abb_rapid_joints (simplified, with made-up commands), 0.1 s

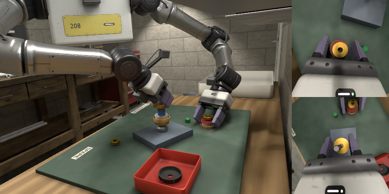R joints 67 15 -100 103 -96 39 -28, 357 134 138, -23 67 -71, 95 32 0, 43. L joints 2 64 -38 109 -87 38 -61, 364 292 40, 22 -67 -71, -95 -33 1, 63. Torso joints 558. Base. Camera 920 -123 306, -91 33 -25, 36 93 -8
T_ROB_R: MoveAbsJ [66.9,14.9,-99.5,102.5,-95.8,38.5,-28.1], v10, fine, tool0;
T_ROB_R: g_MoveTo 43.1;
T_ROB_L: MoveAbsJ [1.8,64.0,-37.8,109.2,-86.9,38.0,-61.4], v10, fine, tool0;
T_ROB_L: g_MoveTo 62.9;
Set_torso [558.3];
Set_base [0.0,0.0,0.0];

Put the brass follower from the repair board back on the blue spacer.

T_ROB_R: MoveAbsJ [66.5,14.9,-99.7,102.1,-95.7,38.4,-28.7], v40, fine, tool0;
T_ROB_R: g_MoveTo 57.2;
T_ROB_L: MoveAbsJ [1.7,63.7,-37.9,108.6,-86.9,37.9,-61.9], v40, fine, tool0;
T_ROB_L: g_MoveTo 43.1;
Set_base [0.0,-0.1,0.0];
